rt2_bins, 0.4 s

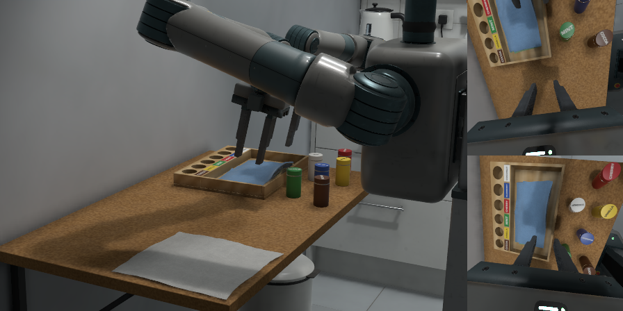R 457 -261 893, 20 1 -98, -98 -3 -20, 45. L 452 -72 891, 20 0 -98, -98 -3 -20, 45. Base. Camera -316 1546 1365, 43 -86 -26, -89 -45 1

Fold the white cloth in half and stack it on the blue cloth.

0 117 189 131 128 134 126 165 118 188 131 129 135 128 166 128 128 128
